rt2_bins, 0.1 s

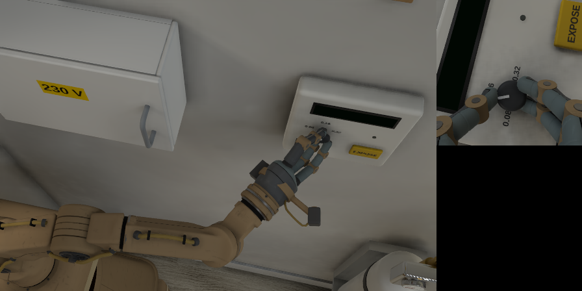R 295 -512 1406, 83 -54 14, 0 -25 -97, 14, tips 0 -15 121, 10 13 122, -10 14 122. Camera -64 -421 2108, 41 8 -91, 20 -98 0

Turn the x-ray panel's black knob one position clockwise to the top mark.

0 128 128 128 143 128 128 255 128 128 128 128 128 128 128 128 128
